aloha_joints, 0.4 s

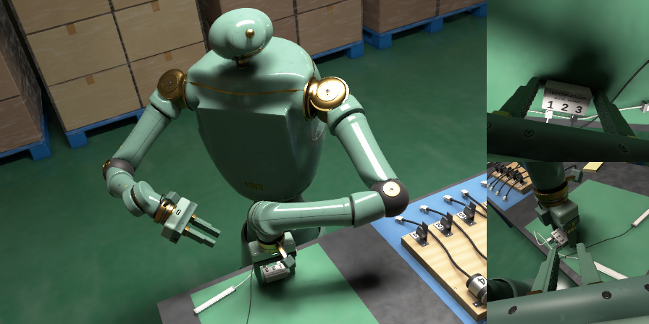R joints 60 28 -54 103 -106 73 -63, 468 29 146, -8 85 -52, 99 11 3, 26. L joints 68 43 -74 113 -148 112 67, 434 173 15, -3 -3 -100, 60 -80 1, 78. Torso joints 269. Camera 1209 585 1011, -71 -41 -58, -40 91 -15
[1.192, 0.746, -1.287, 1.975, -2.588, 1.959, 1.169, 0.71, 1.054, 0.496, -0.941, 1.797, -1.852, 1.266, -1.103, 0.24, 0.269]

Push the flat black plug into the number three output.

[1.209, 0.751, -1.284, 1.988, -2.580, 1.977, 1.168, 0.71, 1.054, 0.496, -0.941, 1.797, -1.852, 1.266, -1.102, 0.24, 0.269]
